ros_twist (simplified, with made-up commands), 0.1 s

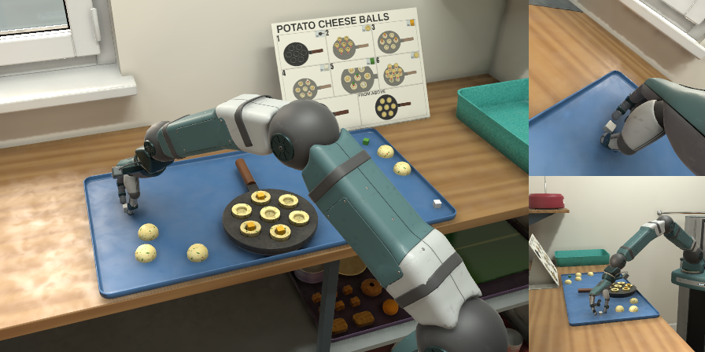R 787 -88 21, 10 20 -98, 91 -43 0, 16, tips 15 25 124, 15 68 125, 6 43 74. Base. Camera -2 562 775, 46 -68 -57, -83 -56 1

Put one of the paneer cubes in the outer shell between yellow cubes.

twist: {linear: {x: 0.000, y: 0.000, z: 0.000}, angular: {x: 0.00, y: 0.00, z: 0.00}}
gripper: {position: 0.011}
thumb: {thumb_x: 0.001, thumb_y: 0.038, thumb_z: 0.000}
index: {index_x: 0.002, index_y: -0.044, index_z: 0.000}
middle: {middle_x: 0.000, middle_y: 0.000, middle_z: 0.000}
cmd_vel: {linear: {x: 0.000, y: 0.000}, angular: {z: 0.00}}
